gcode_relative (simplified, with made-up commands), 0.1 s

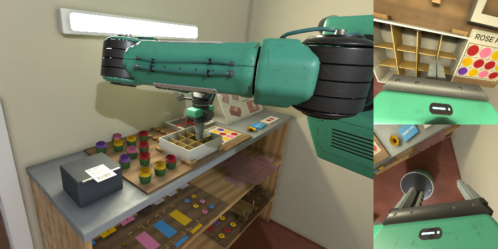R 411 -406 1074, 0 0 -100, 0 -100 0, 110. L 549 121 848, -1 -1 -100, 23 -97 1, 1. Base. Camera -106 654 1195, 77 -55 -33, -57 -82 4

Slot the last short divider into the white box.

T2 G91 G1 X0.0 Y0.0 Z0.0 A0.0 B0.0 C0.0 S14.0
